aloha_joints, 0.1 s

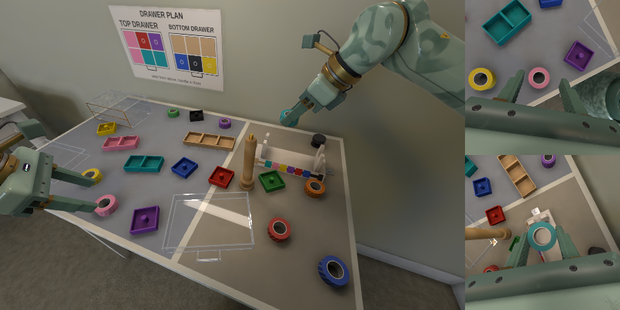R joints 109 31 -70 88 -116 96 -37, 641 -78 152, 21 45 -87, 90 -43 0, 45. L joints 96 107 -75 139 -95 71 -40, 408 342 72, 33 -38 -86, -76 -64 -1, 61. Torso joints 138. Base. Head 8 45. Camera 247 12 389, 70 10 -70, 14 -99 0
[1.681, 1.867, -1.303, 2.418, -1.665, 1.231, -0.700, 0.55, 1.898, 0.549, -1.228, 1.529, -2.019, 1.668, -0.654, 0.41, 0.138, 0.000, 0.000, 0.000, 0.141, 0.779]

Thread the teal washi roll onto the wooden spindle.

[1.681, 1.867, -1.304, 2.418, -1.666, 1.230, -0.700, 0.55, 1.952, 0.519, -1.210, 1.650, -2.036, 1.715, -0.495, 0.38, 0.138, 0.000, 0.000, 0.000, 0.141, 0.779]
